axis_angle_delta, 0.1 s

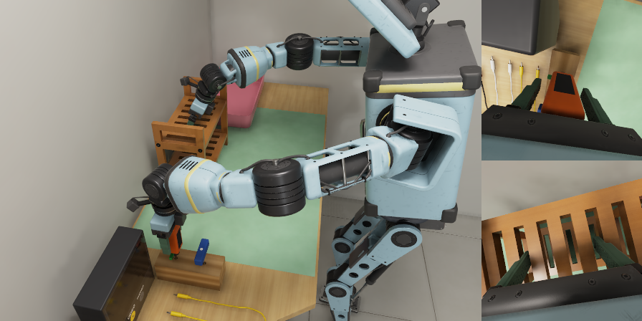R 679 -8 216, 43 4 -90, 10 -100 0, 110. L 544 450 160, -1 0 -100, 9 -100 0, 73. Base. Camera 163 1034 992, 23 -73 -64, -95 -30 0

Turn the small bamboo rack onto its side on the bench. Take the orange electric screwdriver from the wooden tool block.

right position: 0.0 0.0 0.0
left position: 0.0 0.0 0.0; rotation: 0.21 -0.98 0.03 0.1
base: 0.0 0.0 0.0
